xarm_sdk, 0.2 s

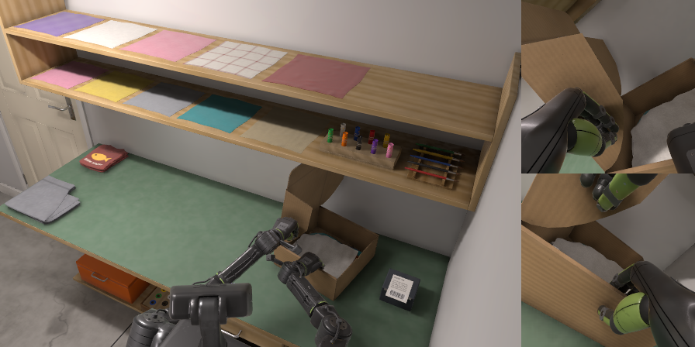R 699 26 90, 37 -3 -93, 91 -19 37, 5, tips 16 39 123, 21 60 125, 4 59 125, -13 60 121, -27 66 109. L 725 108 212, 50 -3 -86, -86 -1 -50, 0, tips 14 -42 124, 22 -51 126, 4 -50 125, -13 -51 122, -28 -53 110. Base. Camera -433 -356 1384, 72 38 -58, 47 -89 0
right.set_servo_cartesian([699.1, 25.9, 90.3, 158.3, -2.5, 79.0])
right.set_gripper_position(44)
right.move_thumb(16.2, 39.5, 122.9)
right.move_index(20.8, 59.5, 124.6)
right.move_middle(4.1, 59.5, 124.6)
right.move_ring(-12.8, 60.3, 121.4)
right.move_little(-27.3, 66.2, 108.8)
left.set_servo_cartesian([725.4, 107.9, 212.1, -149.7, -1.6, -90.6])
left.set_gripper_position(0)
left.move_thumb(13.8, -41.8, 123.9)
left.move_index(21.9, -51.1, 125.5)
left.move_middle(4.1, -50.1, 124.5)
left.move_ring(-12.8, -51.1, 121.6)
left.move_little(-28.0, -52.9, 109.5)
base.move(0.0, 0.0, 0.0)

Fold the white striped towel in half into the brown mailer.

right.set_servo_cartesian([698.4, 25.7, 90.0, 158.2, -2.4, 78.8])
right.set_gripper_position(0)
right.move_thumb(18.3, 59.0, 113.4)
right.move_index(19.9, 44.6, 119.5)
right.move_middle(4.2, 50.5, 120.6)
right.move_ring(-11.8, 56.0, 120.1)
right.move_little(-27.1, 65.8, 108.6)
left.set_servo_cartesian([729.2, 107.1, 212.5, -149.9, -1.4, -90.2])
left.move_thumb(14.1, -44.9, 123.0)
left.move_index(21.1, -49.6, 125.3)
left.move_middle(4.3, -50.7, 124.9)
left.move_ring(-12.8, -51.6, 121.6)
left.move_little(-27.8, -53.5, 109.5)
base.move(-0.1, -0.2, 0.0)
